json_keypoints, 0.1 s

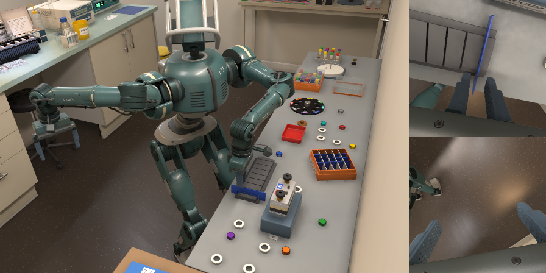R 57 -590 192, 0 0 -100, 0 -100 0, 110. L 459 -117 71, 0 0 -100, 51 -86 0, 22. Base. Camera 1226 -757 915, -70 46 -55, 57 82 -5
{"right": {"points": [57.2, -589.5, 311.8, 57.2, -524.5, 191.8, 57.2, -654.5, 191.9]}, "left": {"points": [460.0, -116.4, 190.7, 470.2, -134.5, 70.6, 448.8, -98.5, 70.7]}, "base": [0.0, 0.0, 0.000]}

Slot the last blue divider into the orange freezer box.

{"right": {"points": [57.3, -589.4, 311.8, 57.3, -524.5, 191.8, 57.3, -654.5, 191.9]}, "left": {"points": [460.1, -116.2, 171.7, 470.2, -134.5, 51.6, 448.8, -98.5, 51.7]}, "base": [0.0, 0.1, 0.000]}
